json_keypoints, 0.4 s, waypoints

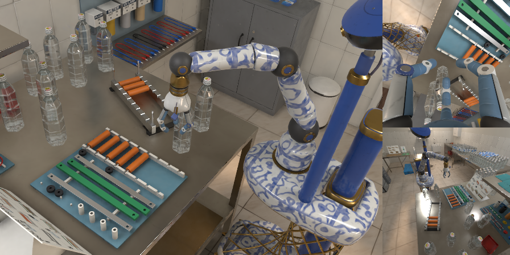R 405 347 298, 0 1 -100, 100 0 0, 45, tips 0 -30 146, 27 15 146, -26 16 147. Base. Camera -160 1204 1200, 38 -65 -66, -82 -57 9
{"arm": {"points": [404.3, 345.6, 418.4, 372.2, 347.3, 298.3, 437.3, 347.4, 298.5], "thumb": [0.0, -30.4, 146.5], "index": [26.6, 15.3, 146.3], "middle": [-26.4, 15.6, 146.6]}, "base": [0.0, 0.0, 0.000]}

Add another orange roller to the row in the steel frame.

{"arm": {"points": [501.1, 354.8, 302.7, 469.0, 356.6, 182.6, 534.2, 356.8, 182.9], "thumb": [0.0, -30.3, 146.5], "index": [26.3, 15.2, 146.2], "middle": [-26.9, 15.5, 146.6]}, "base": [0.1, 0.1, 0.000]}
